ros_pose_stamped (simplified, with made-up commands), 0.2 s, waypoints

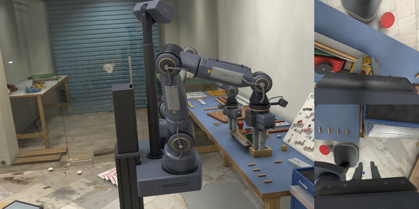R 302 -400 1089, 0 0 -100, 16 -99 0, 23. L 449 250 929, 0 0 -100, -32 95 0, 24. Base. Camera -147 -1337 1499, 10 97 -24, 99 -12 -6
right_pose: {position: {x: 0.3018, y: -0.3995, z: 1.0892}, orientation: {x: -0.997, y: -0.078, z: 0.000, w: 0.001}}
right_gripper: {position: 0.0228}
left_pose: {position: {x: 0.4487, y: 0.2504, z: 0.9289}, orientation: {x: -0.164, y: 0.986, z: 0.000, w: 0.002}}
left_gripper: {position: 0.0236}
base: {forward: 0.0000, left: 0.0000, turn_left: 0.000}

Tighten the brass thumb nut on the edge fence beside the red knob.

right_pose: {position: {x: 0.3018, y: -0.3996, z: 1.0891}, orientation: {x: -0.997, y: -0.078, z: 0.000, w: 0.000}}
left_pose: {position: {x: 0.4493, y: 0.2509, z: 0.9282}, orientation: {x: -0.190, y: 0.982, z: 0.000, w: 0.001}}
left_gripper: {position: 0.0386}
base: {forward: 0.0002, left: 0.0000, turn_left: 0.000}
